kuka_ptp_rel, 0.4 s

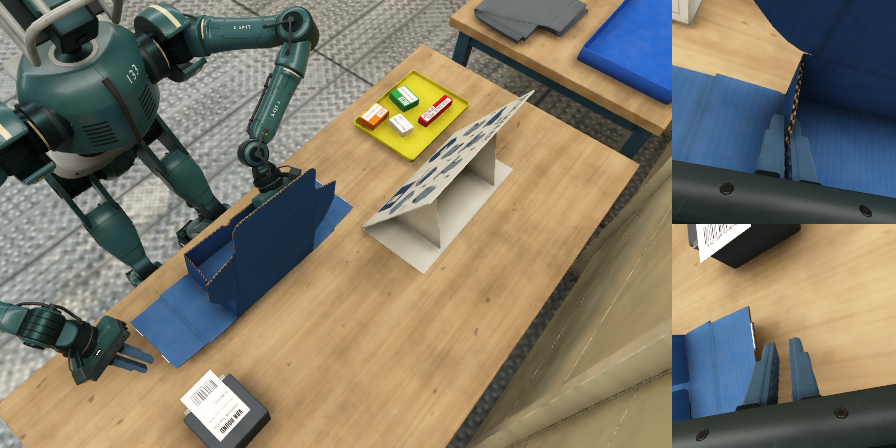R joints 101 75 -111 104 -84 39 -149, 528 -324 836, 53 36 -76, 2 -91 -42, 12. L joints 107 35 -124 115 40 -55 108, 539 120 818, 70 -10 -71, 0 -99 14, 3. Torso joints 264. Base. Camera 997 -320 1873, -32 41 -85, 76 65 3

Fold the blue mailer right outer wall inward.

R: PTP_REL {A1 0.19, A2 -1.84, A3 -4.96, A4 -0.08, A5 -1.76, A6 -5.10, A7 1.88}
L: PTP_REL {A1 0.06, A2 0.00, A3 0.02, A4 0.01, A5 0.08, A6 -0.01, A7 -0.05}
L: GRIP(3.3)
